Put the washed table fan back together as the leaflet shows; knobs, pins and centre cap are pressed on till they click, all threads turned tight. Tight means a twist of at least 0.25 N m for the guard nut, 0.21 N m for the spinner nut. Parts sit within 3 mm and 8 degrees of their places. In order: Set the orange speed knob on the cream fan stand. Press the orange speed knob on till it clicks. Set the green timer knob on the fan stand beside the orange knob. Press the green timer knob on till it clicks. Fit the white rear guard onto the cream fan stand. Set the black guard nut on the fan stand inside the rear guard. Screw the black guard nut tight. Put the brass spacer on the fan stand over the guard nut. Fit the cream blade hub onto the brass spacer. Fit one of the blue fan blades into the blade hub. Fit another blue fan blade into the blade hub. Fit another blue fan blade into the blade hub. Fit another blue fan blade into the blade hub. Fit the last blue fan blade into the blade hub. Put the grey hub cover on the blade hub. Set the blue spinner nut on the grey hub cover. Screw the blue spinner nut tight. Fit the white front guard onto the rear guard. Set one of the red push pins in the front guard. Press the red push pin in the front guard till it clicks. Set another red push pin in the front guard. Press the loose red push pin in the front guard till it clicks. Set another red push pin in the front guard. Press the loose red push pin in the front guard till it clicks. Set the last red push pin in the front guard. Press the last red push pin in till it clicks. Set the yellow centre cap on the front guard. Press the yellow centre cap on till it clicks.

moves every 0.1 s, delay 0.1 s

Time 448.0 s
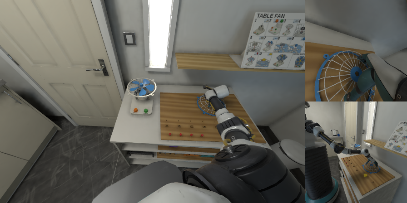C549 R625665398500600500563500578096t516481619i521614620m504614622r487612620l472604603e589603301 E474547

R496459498500499500500
R483455497500495500500
R467456496500491500500
R451462495500486500500
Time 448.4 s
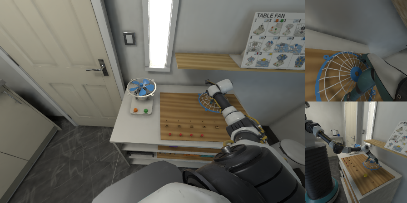C549 R622652398500600500560499580096t516481619i521614620m504614622r487612620l472604603e598598296 E474547

R443466494500484500500
R439470494499482501500t497510502i499488504m501492501
R438470494499482501500
R438470495500482501500
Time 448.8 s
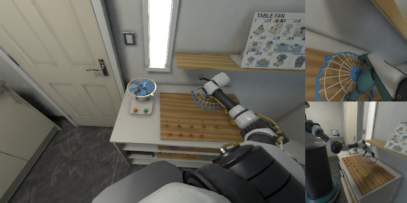C548 R602640396501600500543500590096t515481619i521614620m504614622r487612620l472604603e604593293 E474547

R438471495500482500500
R438471495500482500500
R438471495500482500500
R438472497500482501500
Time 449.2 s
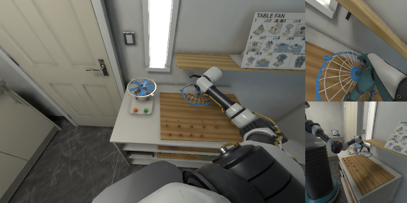C548 R579630394501600500521499598096t515481619i522614620m504614622r487612620l472604603e599597295 E474547

R437474499500482501500
R435478501500481500500
R435481503500481500500
R435484505500480500500
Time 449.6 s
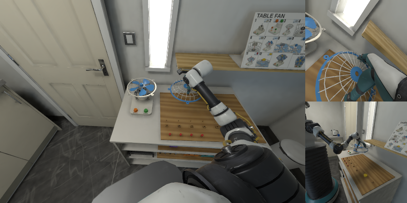C548 R556621394500600501498499600096t515481619i522614620m504614622r487612620l472604603e581608303 E474547

R435486507500480500500
R435489509500479500500
R435492511500479500500t498510503i499487505m501492502r501499500
R435495514500479500500
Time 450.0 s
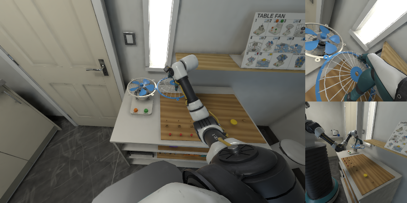C549 R535617396500600500475500597096t515481619i522614620m504614622r487612620l472604603e562612309 E474547

R436497515500480500500
R436497516500480500500t499511503i498488504r500501499
R436497515501480500500
R436497515501480500500
